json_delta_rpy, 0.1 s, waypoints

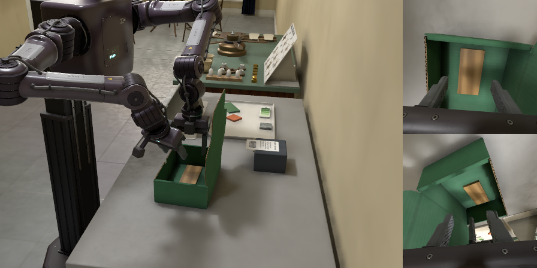R 437 -201 950, 9 59 -80, -98 18 2, 54. L 427 -48 880, 0 0 -100, 98 19 0, 70. Base. Camera 911 -1202 1546, -33 84 -44, 93 37 2

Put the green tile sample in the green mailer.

{"right": {"position": {"x": 0.1, "y": 0.7, "z": 0.0}, "rotation": {"roll": -0.1, "pitch": 0.1, "yaw": -0.3}}, "left": {"position": {"x": -22.5, "y": 65.3, "z": 29.6}, "rotation": {"roll": 0.0, "pitch": 0.2, "yaw": -0.8}}, "base": {"forward": 0.1, "left": -0.4, "turn_left": 0.0}}
